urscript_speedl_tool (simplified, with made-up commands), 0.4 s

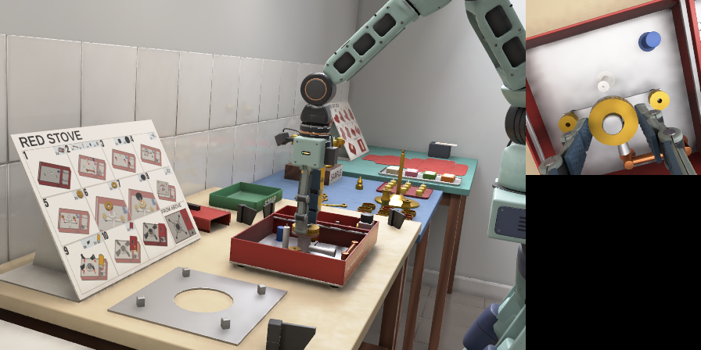R 120 324 1175, 0 100 0, 38 0 92, 57. Base. Camera 1236, 2 19 98, 100 -8 0

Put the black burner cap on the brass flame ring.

speedl(in_tool([0.000, 0.000, 0.000, 0.00, 0.00, 0.00]), a=5)
rq_move(114)
set_base([0.000, 0.000, 0.000])
